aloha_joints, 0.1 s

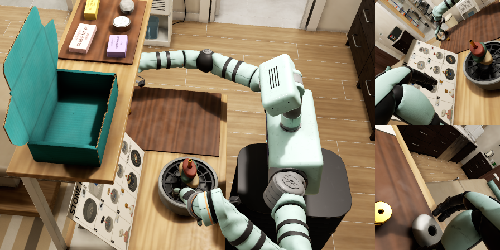R joints 80 51 -54 52 103 -67 7, 718 -278 31, 0 0 -100, 90 43 0, 52, tips 13 7 104, 20 72 106, 6 72 105. L joints 115 114 -68 107 164 -102 11, 380 351 312, 0 0 -100, -65 76 0, 81, tips 13 10 103, 18 -89 104, 3 -90 105. Torso joints 189. Base. Camera 389 893 1345, 1 -63 -78, -100 -7 4
[2.012, 1.995, -1.180, 1.875, 2.869, -1.776, 0.199, 1.00, 0.013, 0.010, 0.103, 0.018, -0.089, 0.104, 0.003, -0.090, 0.105, 1.403, 0.888, -0.937, 0.914, 1.800, -1.171, 0.122, 0.64, 0.013, 0.007, 0.104, 0.020, 0.072, 0.106, 0.006, 0.072, 0.105, 0.189, 0.000, 0.000, 0.000]

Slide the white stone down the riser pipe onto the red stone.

[2.012, 1.995, -1.180, 1.875, 2.869, -1.776, 0.199, 1.00, 0.013, 0.010, 0.103, 0.018, -0.089, 0.104, 0.003, -0.090, 0.105, 1.392, 0.882, -0.935, 0.911, 1.793, -1.158, 0.113, 0.65, 0.012, 0.007, 0.104, 0.020, 0.072, 0.106, 0.006, 0.072, 0.105, 0.189, 0.000, 0.000, 0.000]
